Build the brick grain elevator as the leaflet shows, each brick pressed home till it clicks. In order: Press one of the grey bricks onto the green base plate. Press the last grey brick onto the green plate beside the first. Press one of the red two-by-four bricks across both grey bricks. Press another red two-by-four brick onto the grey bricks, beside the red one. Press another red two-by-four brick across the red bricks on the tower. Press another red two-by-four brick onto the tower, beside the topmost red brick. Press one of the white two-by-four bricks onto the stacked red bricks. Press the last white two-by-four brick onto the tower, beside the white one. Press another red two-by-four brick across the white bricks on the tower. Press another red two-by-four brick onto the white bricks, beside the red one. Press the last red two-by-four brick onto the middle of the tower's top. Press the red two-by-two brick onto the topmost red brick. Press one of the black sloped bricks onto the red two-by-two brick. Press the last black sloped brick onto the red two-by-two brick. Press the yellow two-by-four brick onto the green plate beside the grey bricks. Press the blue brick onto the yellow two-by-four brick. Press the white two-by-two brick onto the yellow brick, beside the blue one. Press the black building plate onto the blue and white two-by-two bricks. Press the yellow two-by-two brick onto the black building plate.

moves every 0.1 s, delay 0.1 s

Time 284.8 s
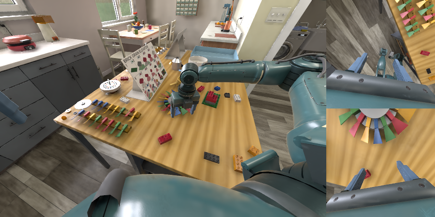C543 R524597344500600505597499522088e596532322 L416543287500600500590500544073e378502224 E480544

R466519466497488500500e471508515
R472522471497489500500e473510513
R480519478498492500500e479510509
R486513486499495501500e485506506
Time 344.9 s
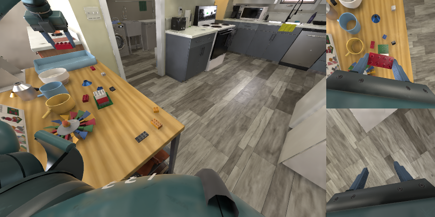C543 R707588268532594512535500406073e635535209 L387537396489594533595500532063e399513309 E520544

L506534499500519500500e486515492
L507535499500520500500e488512492
L506535499500520500500e490514494
L506536500499519500500e493515495
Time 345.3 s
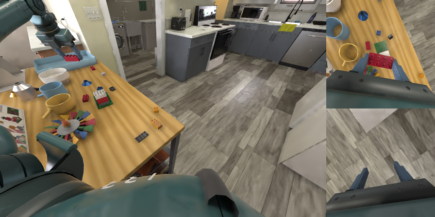C543 R707588268532594512535500406073e635535209 L390551396498594535600500505063e393520305 E520544

L506536500499519500500e495514497
L507535499500519500500e495512497
L506535498500519499500e496510497
L506534499500519499500
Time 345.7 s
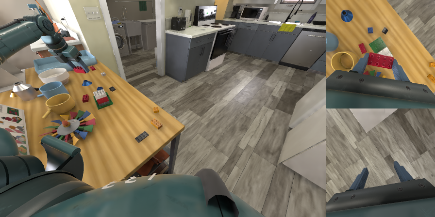C543 R707588268532594512535500406073e635535209 L392566396508594534597500477063e390526303 E520544

L506533499500520500500
L506532499500520500500
L506529498499519500500
L506526498499519500500
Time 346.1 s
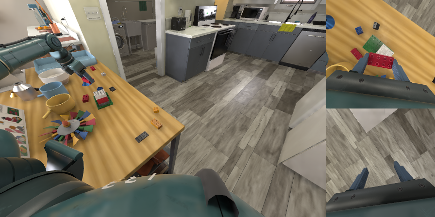C543 R707588268532594512535500406073e635535209 L395580395517594531587500450063e390530304 E520544

L506523498500519500500
L506520498500519500500
L505515498500517500500
L505511498500514500500
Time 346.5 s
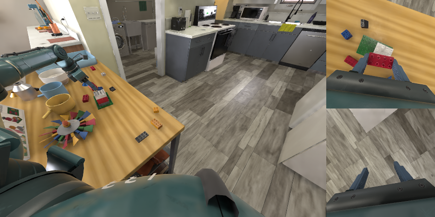C543 R707588268532594512535500406073e636535209 L397590394525594525570500429063e392533307 E520544

L503507499500510500500
L501504499500507500500
hold
hold
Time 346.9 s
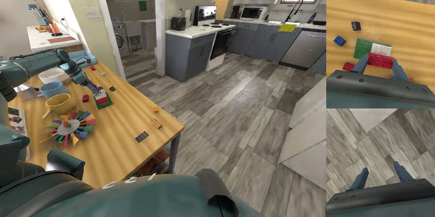C543 R707588268532594512535500406073e636535209 L398594394529594521557501418063e394534309 E520544

hold
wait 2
L499506500500499499500
L498512500500499498500
L498513500
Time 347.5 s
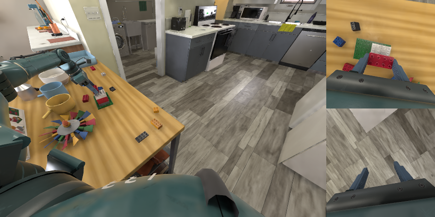C543 R707588268532594512535500406073e635535209 L398594394529594521557501418063e394534309 E520544

L499509500
L500505500
L500503500
hold
